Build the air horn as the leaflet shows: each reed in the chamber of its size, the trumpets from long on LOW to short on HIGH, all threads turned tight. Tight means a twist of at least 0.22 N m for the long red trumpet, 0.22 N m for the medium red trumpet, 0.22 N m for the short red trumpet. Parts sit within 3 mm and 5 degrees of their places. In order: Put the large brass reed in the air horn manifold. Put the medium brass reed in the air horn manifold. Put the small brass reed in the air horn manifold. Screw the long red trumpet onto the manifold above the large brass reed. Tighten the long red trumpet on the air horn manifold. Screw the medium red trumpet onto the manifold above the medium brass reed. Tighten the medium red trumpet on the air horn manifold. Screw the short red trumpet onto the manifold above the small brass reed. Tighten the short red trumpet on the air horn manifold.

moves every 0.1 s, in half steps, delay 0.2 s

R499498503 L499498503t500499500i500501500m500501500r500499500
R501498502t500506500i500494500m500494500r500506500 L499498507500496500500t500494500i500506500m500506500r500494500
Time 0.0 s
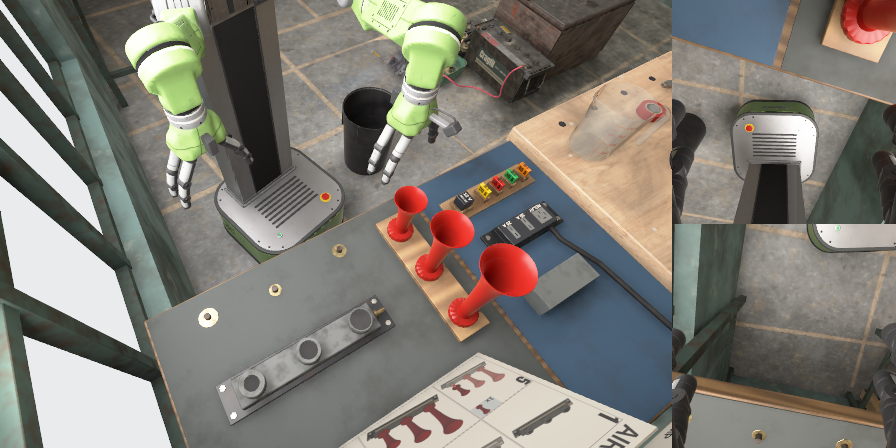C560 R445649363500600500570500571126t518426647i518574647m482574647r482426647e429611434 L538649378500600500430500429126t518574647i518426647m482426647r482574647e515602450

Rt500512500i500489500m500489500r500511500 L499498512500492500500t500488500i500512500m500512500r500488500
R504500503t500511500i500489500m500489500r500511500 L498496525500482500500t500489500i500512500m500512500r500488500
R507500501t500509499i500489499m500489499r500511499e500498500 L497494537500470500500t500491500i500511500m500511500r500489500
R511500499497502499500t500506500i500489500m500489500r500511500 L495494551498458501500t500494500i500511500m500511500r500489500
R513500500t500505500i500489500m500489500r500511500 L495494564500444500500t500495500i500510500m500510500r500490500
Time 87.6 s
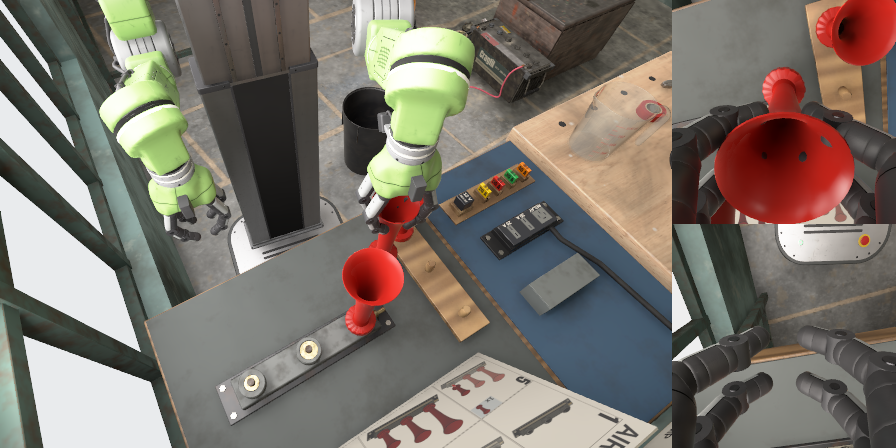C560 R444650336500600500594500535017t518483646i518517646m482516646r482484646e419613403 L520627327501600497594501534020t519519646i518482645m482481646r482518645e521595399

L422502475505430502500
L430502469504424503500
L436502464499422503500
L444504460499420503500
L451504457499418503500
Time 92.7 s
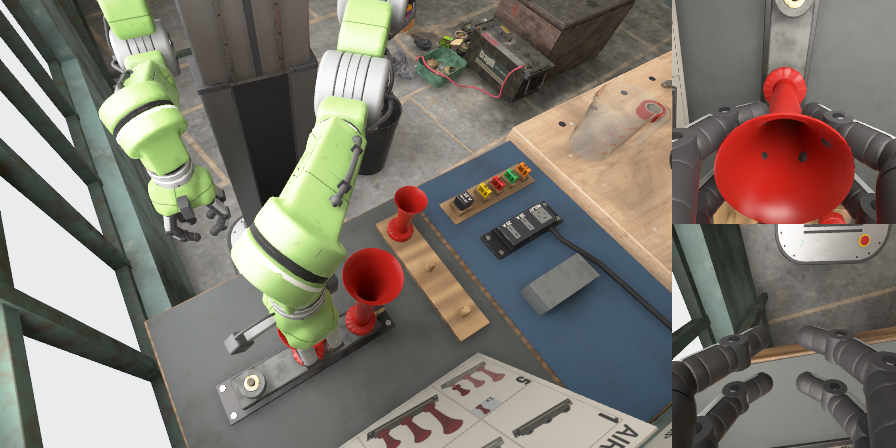C560 R444650335500600500594500535017t518483646i518517646m482516646r482484646e419613403 L492637285501600500444500583020t519519645i518482645m482481645r482518645e508593358

Re501506497 L500500504501578502500i500517493m500519492r500481492
L500500504501598502500
L500500504500608500500
L500500504500610500500
L500500504500612500500
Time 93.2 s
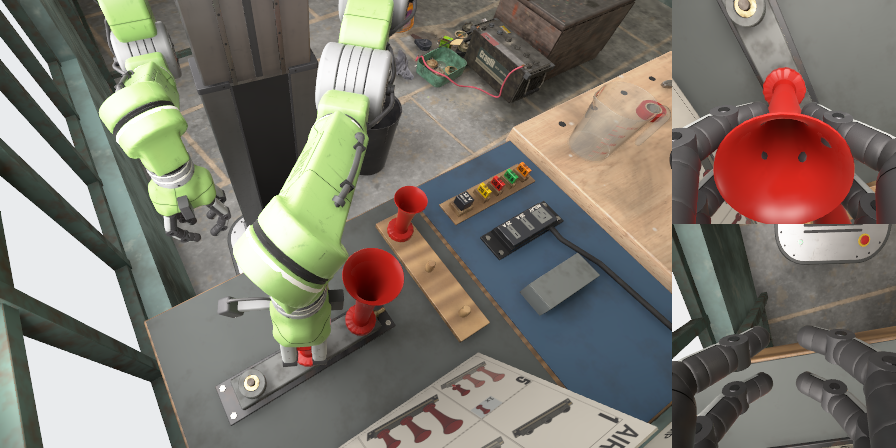C560 R444650335500600500594500535017t518483646i518517646m482516646r482484646e419614403 L492637285500600500513500599020t519518645i518482645m482481645r482518645e509591359

L502500504500612500500e501480502
L502500504500612500500
L500500504500610500500
L500500504499610498500
L502500504499612498500
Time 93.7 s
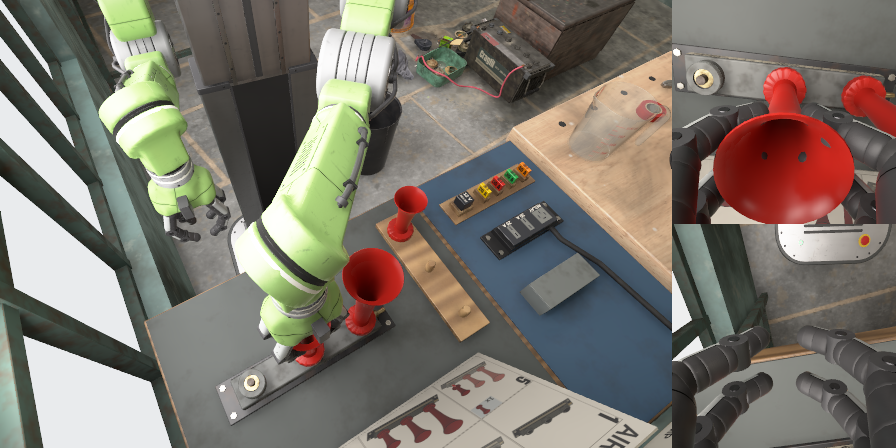C560 R444650335500600500594500535017t518483646i518517646m482516646r482484646e419613403 L492637285499600500592501540020t519518645i518482645m482481645r482518645e509586360

Re500502500 L502500504502612499500e500474500
L502500504502610499500
L502500504500610500500
L502500504498612501500
L500500504497612499500
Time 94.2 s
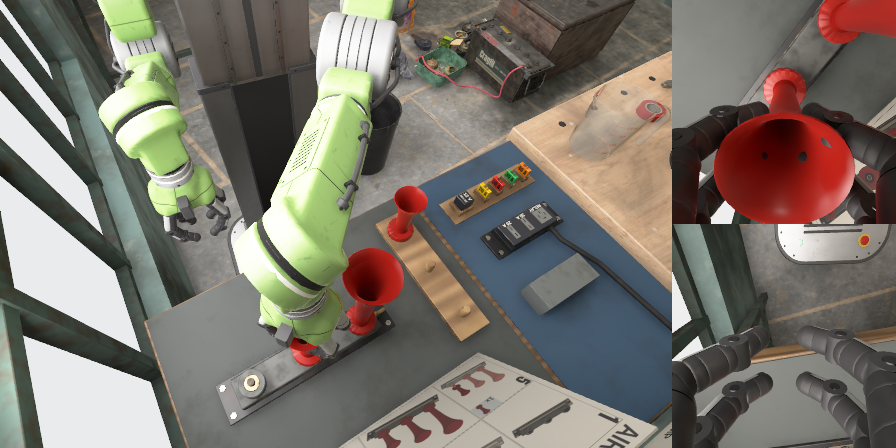C560 R444650335500600500594500535017t518483646i518517646m482516646r482484646e419613403 L492637285499600500582501443020t519518645i518482645m482482645r482518645e509581360

L500500504499610498500
L499500503500610500500e499496498
L501500502500612500500i500516494m500518493r500480492
L502500504500612500500e500504500
L500500504500610500500
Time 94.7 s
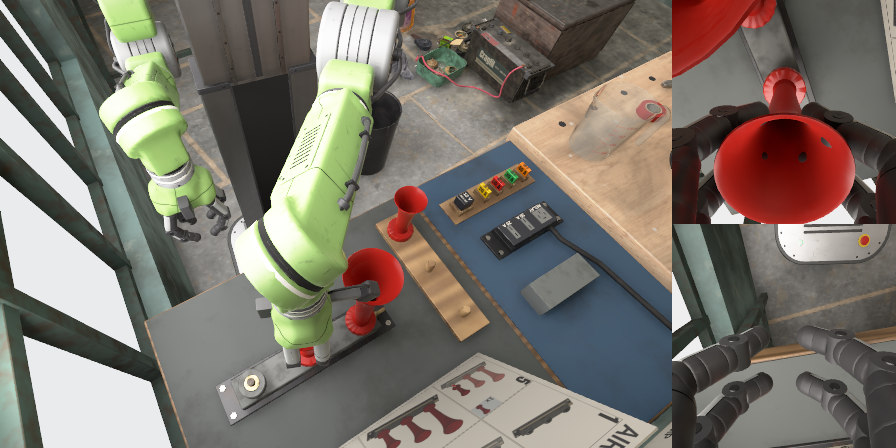C560 R444650335500600500594500535017t518483646i518517646m482516646r482484646e419614403 L492637285500600500494500400020t519519645i518482645m482482645r482518645e509578360

L500500504500610500500e500502500
L500500504498612501500e500504500
L500500504498612501500
L500500504500610500500e500500500
L500500504500610500500
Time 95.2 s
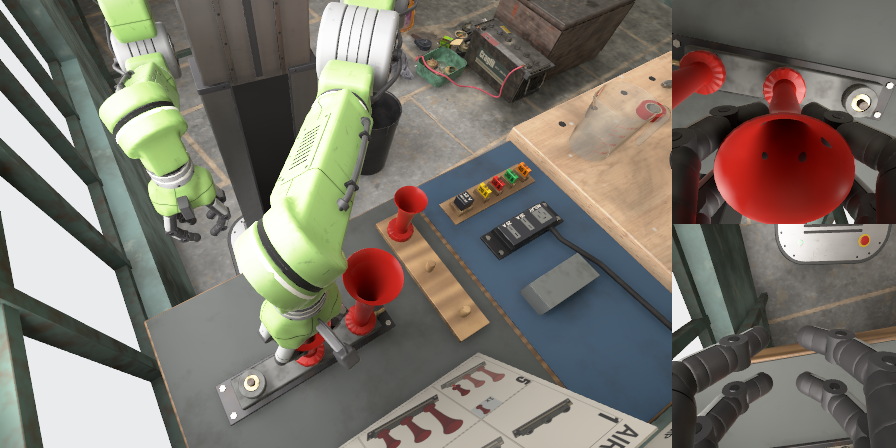C560 R444650335500600500594500535017t518483646i518517646m482516646r482484646e419614403 L492637285500600500411500454020t519519645i518482645m482482645r482518645e509578361

L500500504500612500500t500490496i500512496m500514495r500485494e500504500
L500500504500612500500t500497499i500504499m500505499r500495499
L500500504500604500500t500501500i500499500m500499500r500501500e500496500
L500500504500566500500t500502500
Lt500502500i500499500m500499500r500502500
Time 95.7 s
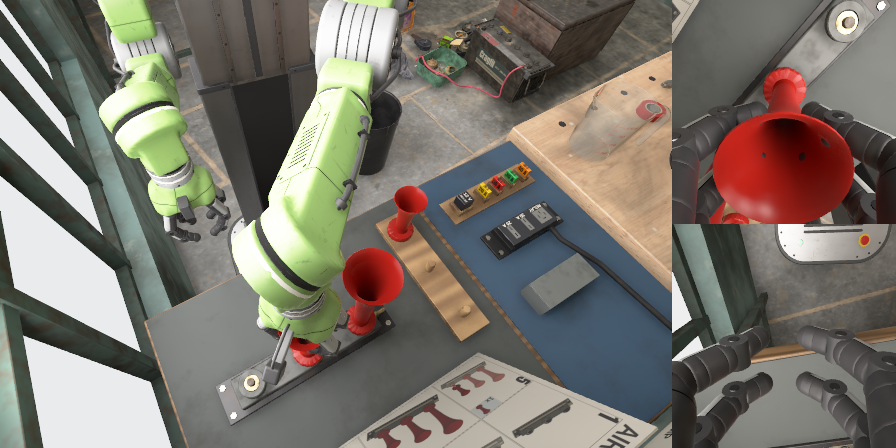C560 R444650335500600500594500535017t518483646i518517646m482516646r482484646e419614403 L492637285501600500413501549022t519519645i518480645m482480646r482519645e509578361

L501500502t500503500i500499500m500498500r500502500
Lt499506500i500495500m500494500r500506500
Lt499506501i500493501m500492501r500507501
Lt499505501r500507501
L501498502500472500500t500503501
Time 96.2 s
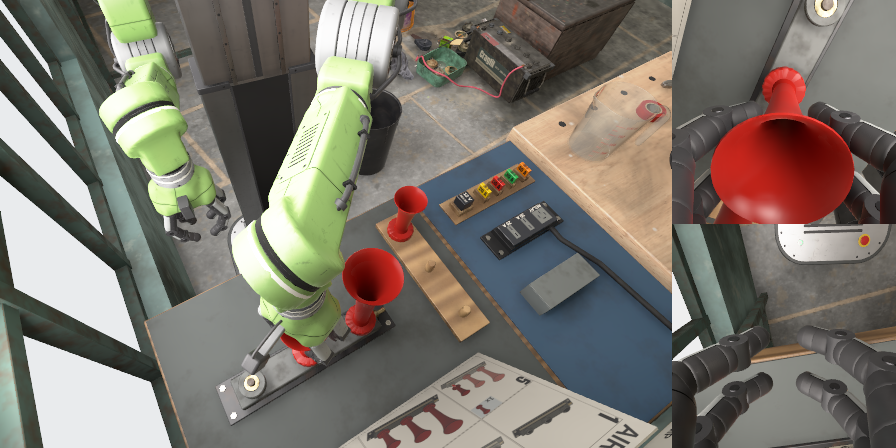C560 R444650335500600500594500535017t518483646i518517646m482516646r482484646e419614403 L492637285501600500419500558034t519525645i518475646m482475646r482524646e509577361

L502498504500430500500i500498500
L502498504498402501500
L501496502498392501500t500501500
L501498502500390500500
L501496502500392500500r500501500
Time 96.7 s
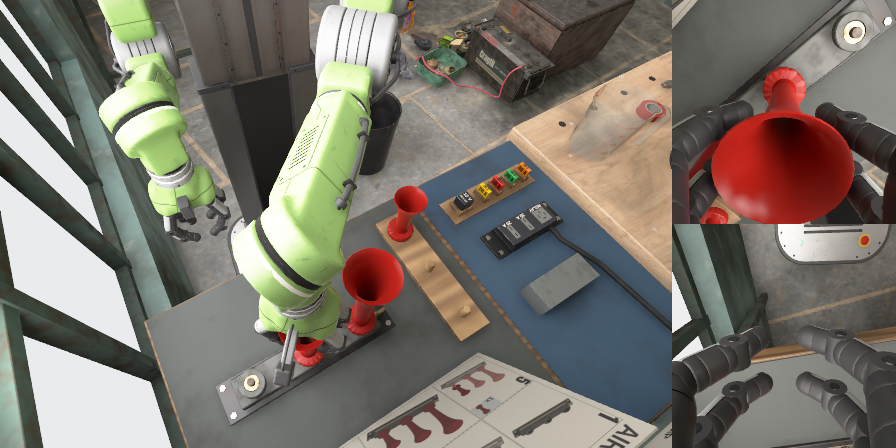C560 R444650335500600500594500535017t518483646i518517646m482516646r482484646e419614403 L492637285500600500400500499041t519528646i518471646m482471647r482528646e509581361

L502498504500392500500
L501498502500392500500
L501498502500392500500
L501496502500392500500
L502496504500392500500
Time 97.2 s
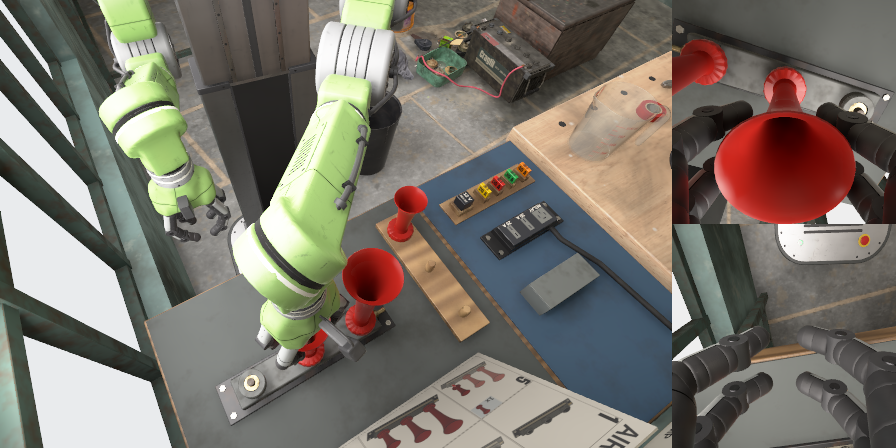C560 R444650335500600500594500535017t518483646i518517646m482516646r482484646e419614403 L492637285500600500447500415041t519529646i518471646m482471647r482529646e509585360

L502498504500392500500
L502498504500392500500
L501498502500390500500
L501498502500392500500
L499498503500392500500
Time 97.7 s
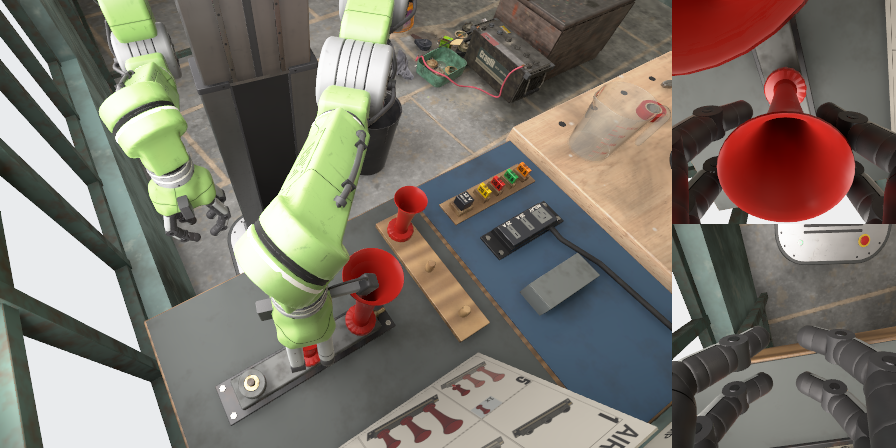C560 R444650335500600500594500535017t518483646i518517646m482516646r482484646e419614403 L492636285500600500543500410041t519529646i518471646m482471647r482529646e509590359

L499498503500392500500
L501496502500392500500
L501496502500392500500
L502498504500392500500
L502498504500392500500
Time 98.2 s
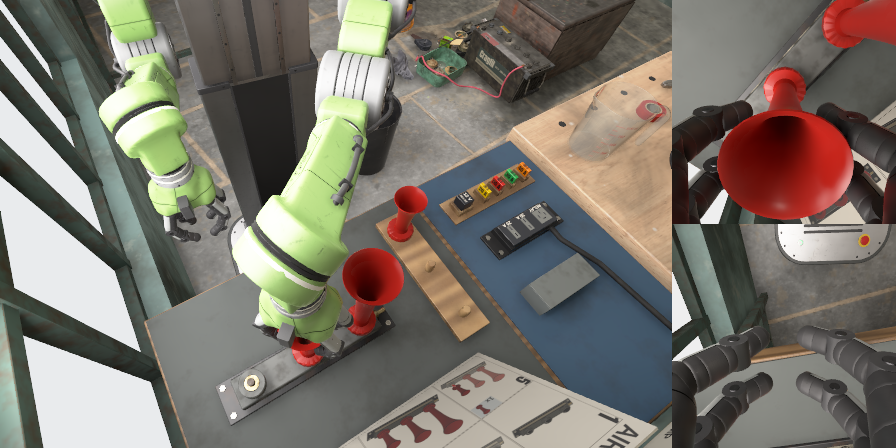C560 R444650335500600500594500535017t518483646i518517646m482516646r482484646e419614403 L492636285500600500599500487041t519529646i518471646m482471647r482529646e508594358

L502498504500392500500m500501500
L501498502500392500500t500495500i500506500m500506500r500494500
L501498502500392500500t500489500i500511500m500512500r500489500
L501498502500420500500t500489500i500512500m500512500r500488500
L502498504500464500500t500489500i500511500m500507500r500489500
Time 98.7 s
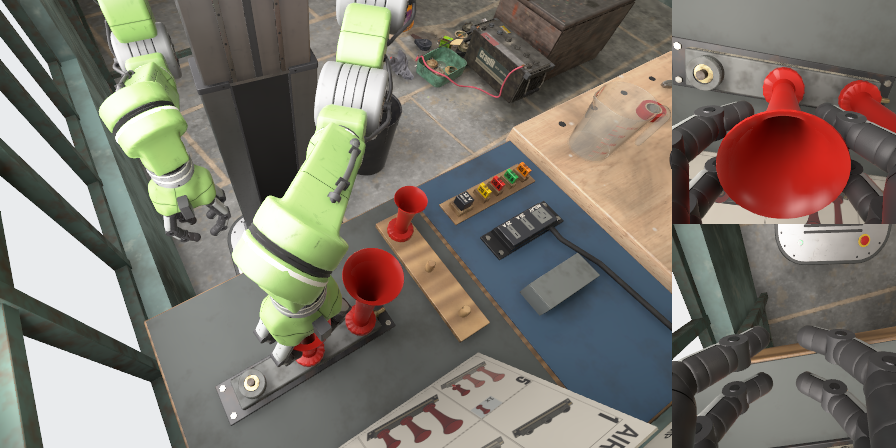C560 R444650335500600500594500535017t518483646i518517646m482516646r482484646e419614403 L492636285500600500564500577032t519524646i518476646m482476647r482525646e508598357

L502498504500504500500t500498498i500504498m500506497r500495498
L501498502500534500500t500493496i500512494m500514494r500489495
L501498502500562500500t500489494i500520490m500522490r500482491
L499496503500586500500t500488495i500520492r500481492
L499496503498600501500m500520492
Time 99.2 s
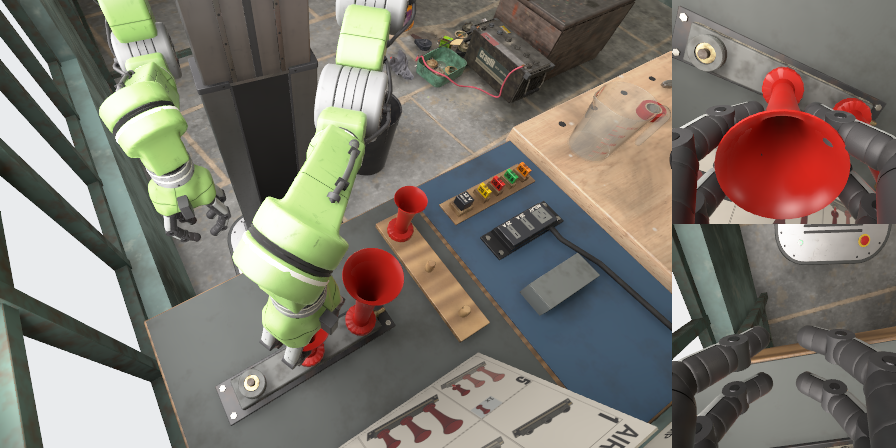C560 R444650335500600500594500535017t518483646i518517646m482516646r482484646e419614403 L492636285500600500570500571023t519520645i518480646m482479646r482520646e508598357

L500494504498604501500t499489496i500519493m500521492r500481493
L500494504500604500500r500481492
L499494503502604499500i500519492e500476500
L500494504500604500500
L500494504500604500500
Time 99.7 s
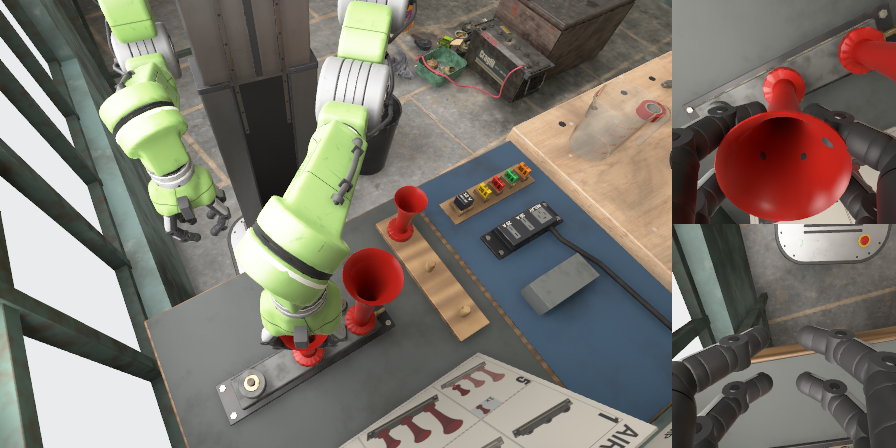C560 R444650335500600500594500535017t518483646i518517646m482516646r482484646e419614403 L492636285500600500599500485022t519519645i518481645m482480646r482520645e508594358

L500494504500604500500
L500494504500604500500
L500494504497604499500
L500494504497606499500
L500494504500604500500
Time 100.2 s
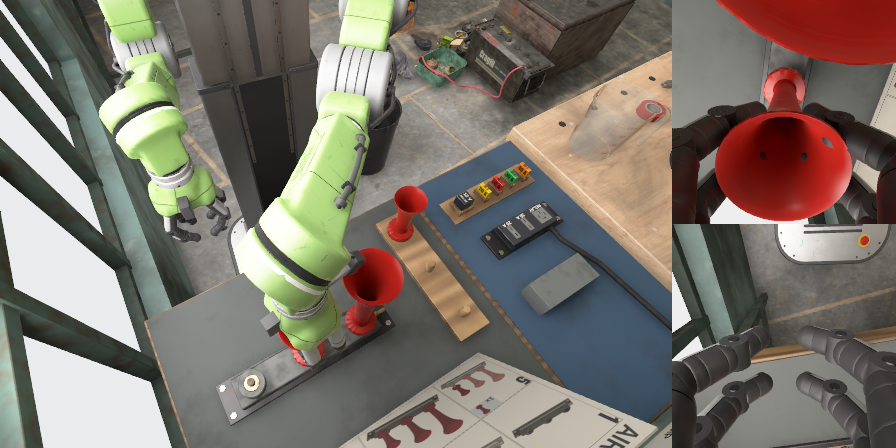C560 R444650335500600500594500535017t518483646i518517646m482516646r482484646e419614403 L492637285500600500545500411022t519519645i518481645m482480646r482520645e509591359

L500494504500604500500
L500494504500604500500
L500494504498604501500
Re501502497 L500494504498604501500e500476504
L500494504497604499500
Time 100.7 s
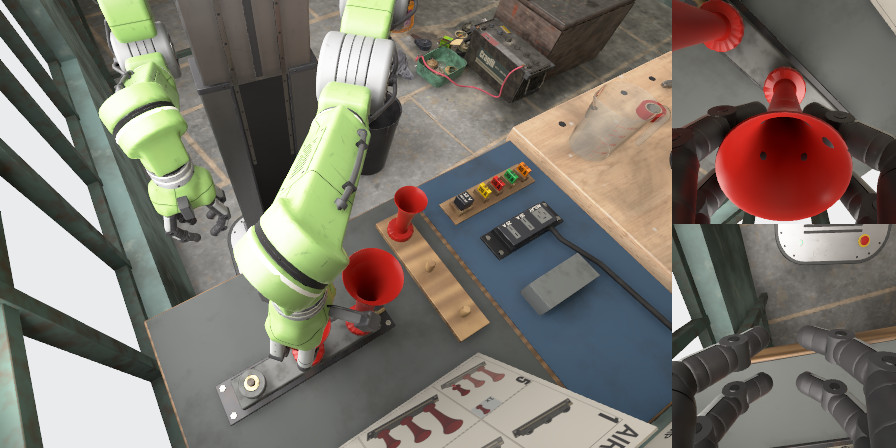C560 R444650335500600500594500535017t518483646i518517646m482516646r482484646e419614403 L492637285500600501452501412022t519519645i518481645m482481646r482520645e509586359

L500494504499604498500
L500494504500604500500
L500494504501604502500
L500494504498604501500i500518493m500519492r500482493
L500494504498604501500t500495498i500509497m500510497r500491497
